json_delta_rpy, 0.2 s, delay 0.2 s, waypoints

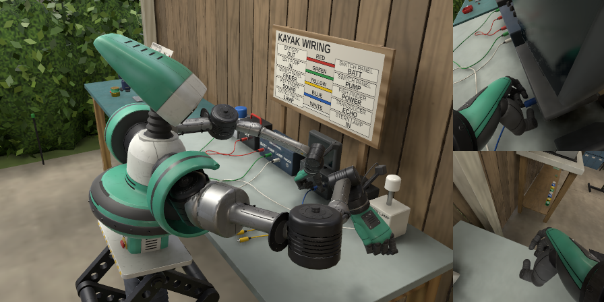R 514 -362 120, 38 19 -90, -1 -98 -20, 12, tips 17 28 106, 17 67 107, 6 43 74, -10 40 66, -21 39 60. L 661 61 28, 34 -18 -92, 1 -98 20, 13, tips 17 -27 106, 17 -67 107, 6 -44 73, -10 -40 64, -22 -40 57. Base. Camera -255 -940 805, 43 80 -42, 88 -48 -1

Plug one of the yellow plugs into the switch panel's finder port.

{"right": {"position": {"x": 0.0, "y": 0.1, "z": 0.0}, "rotation": {"roll": 0.0, "pitch": 0.4, "yaw": 0.0}, "thumb": {"thumb_x": -0.3, "thumb_y": 0.4, "thumb_z": -0.9}, "index": {"index_x": -0.2, "index_y": 0.5, "index_z": 0.0}, "middle": {"middle_x": 0.0, "middle_y": 0.3, "middle_z": 0.2}, "ring": {"ring_x": -0.1, "ring_y": 0.2, "ring_z": -0.4}, "little": {"little_x": 0.2, "little_y": 0.0, "little_z": 0.0}}, "left": {"position": {"x": -2.0, "y": 0.1, "z": 12.6}, "rotation": {"roll": 0.0, "pitch": 0.1, "yaw": 0.4}, "grip": 0.13, "thumb": {"thumb_x": 0.1, "thumb_y": 0.6, "thumb_z": 0.7}, "index": {"index_x": 0.0, "index_y": 0.9, "index_z": -0.1}, "middle": {"middle_x": 0.0, "middle_y": -0.4, "middle_z": 0.0}, "ring": {"ring_x": 0.0, "ring_y": 0.0, "ring_z": 2.0}, "little": {"little_x": 0.0, "little_y": -0.3, "little_z": 1.2}}, "base": {"forward": -0.1, "left": 0.0, "turn_left": 0.0}}
